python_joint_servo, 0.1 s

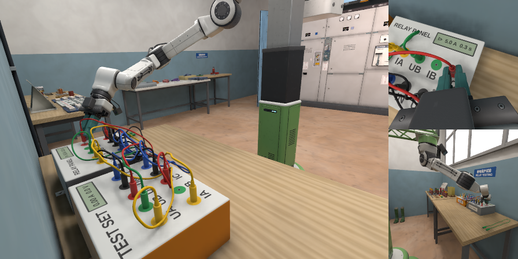R joints 58 66 -107 98 51 -37 17, 953 -13 130, 55 38 -74, 59 -81 2, 12. Torso joints 575. Base. Camera 1010 742 335, -52 -80 -31, -83 56 -6
arm.servo_j([1.010, 1.157, -1.864, 1.709, 0.886, -0.650, 0.304])
arm.gripper.move(0.012)
torso.move(0.575)
base.move(0.000, 0.000, 0.000)

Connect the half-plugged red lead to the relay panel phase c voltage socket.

arm.servo_j([1.004, 1.146, -1.883, 1.685, 0.875, -0.627, 0.306])
arm.gripper.move(0.000)
